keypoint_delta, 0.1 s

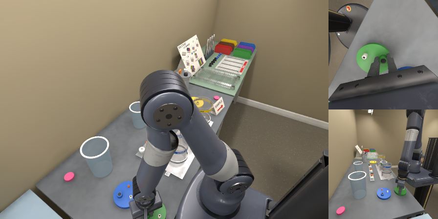R -55 758 272, 0 100 1, -92 0 -40, 22. Base. Camera 1636, 1 63 78, 100 -2 0

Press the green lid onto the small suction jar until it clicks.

R504479510492499494509499506 B500500500
